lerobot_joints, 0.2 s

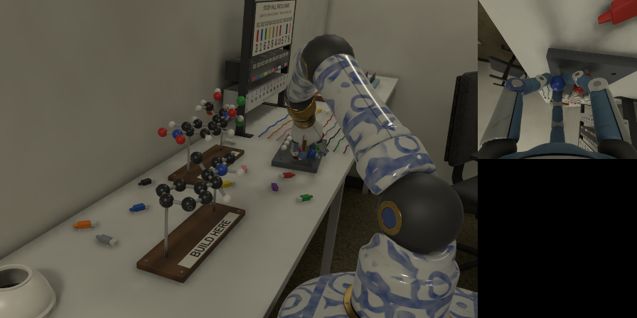R joints 45 57 -23 68 -12 30 -22, 358 -644 834, -8 -60 -80, 94 -32 14, 20, tips 0 -18 146, 17 9 146, -15 9 146. Torso joints 453. Base. Camera 84 649 1306, 34 -87 -36, -92 -39 7
{"j1.pos": 44.7, "j2.pos": 56.6, "j3.pos": -23.0, "j4.pos": 68.3, "j5.pos": -12.5, "j6.pos": 30.0, "j7.pos": -22.3, "grip.pos": 14, "thumb_x.pos": 0.0, "thumb_y.pos": -17.6, "thumb_z.pos": 146.1, "index_x.pos": 16.6, "index_y.pos": 9.4, "index_z.pos": 145.9, "middle_x.pos": -15.4, "middle_y.pos": 9.3, "middle_z.pos": 146.2, "t1.pos": 452.6, "forward.pos": 0.0, "left.pos": 0.0, "turn_left.pos": 0.0}

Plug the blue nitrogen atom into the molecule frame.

{"j1.pos": 44.5, "j2.pos": 54.1, "j3.pos": -22.4, "j4.pos": 69.0, "j5.pos": -13.7, "j6.pos": 31.7, "j7.pos": -25.4, "grip.pos": 4, "thumb_x.pos": 0.0, "thumb_y.pos": -9.2, "thumb_z.pos": 142.2, "index_x.pos": 6.3, "index_y.pos": 3.6, "index_z.pos": 141.1, "middle_x.pos": -3.9, "middle_y.pos": 2.1, "middle_z.pos": 140.4, "t1.pos": 452.6, "forward.pos": -0.1, "left.pos": 0.0, "turn_left.pos": 0.0}
